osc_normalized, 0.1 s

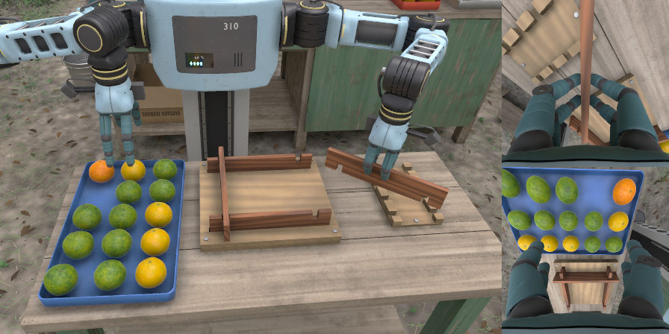R 383 -190 204, 0 0 -100, -100 0 0, 112, tips 19 -66 131, 19 66 131, -19 66 131, -19 -66 131. L 420 338 128, 0 1 -100, 81 -59 0, 6, tips 19 11 130, 19 -11 131, -19 -11 130, -19 11 130. Base. Camera 1055 -17 692, -76 9 -65, 10 99 3

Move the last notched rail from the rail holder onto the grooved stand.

[0.000, 0.000, 0.000, 0.000, 0.000, 0.000, -1.00, 0.000, 0.000, 0.000, 0.000, 0.000, 0.000, 0.000, 0.000, 0.000, 0.000, 0.000, 0.000, -0.022, -0.065, -0.002, 0.002, -0.002, -0.111, 1.00, 0.000, 0.000, 0.000, 0.000, 0.000, 0.000, 0.000, 0.000, 0.000, 0.000, 0.000, 0.000, 0.000, 0.000, 0.000]
